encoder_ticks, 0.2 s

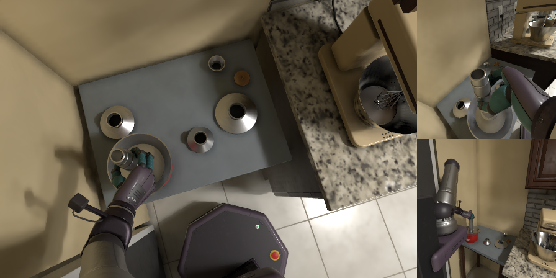R joints -19 40 12 123 82 -58 35, 512 64 1064, 69 5 -72, 9 -100 1, 38, tips 15 18 124, 23 71 125, 6 71 125, -10 43 56, -22 42 51. Torso joints 851. Base. Camera 345 -60 1803, 15 -9 -98, -52 -85 0
1830,2506,2182,3442,2984,1382,2441,38,15,18,124,23,71,125,6,71,125,-10,43,56,-22,42,51,851,0,0,2048

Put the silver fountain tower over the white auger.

1827,2537,2177,3436,2964,1380,2470,23,17,42,118,22,58,122,6,60,121,-10,42,56,-21,41,51,851,0,0,2048
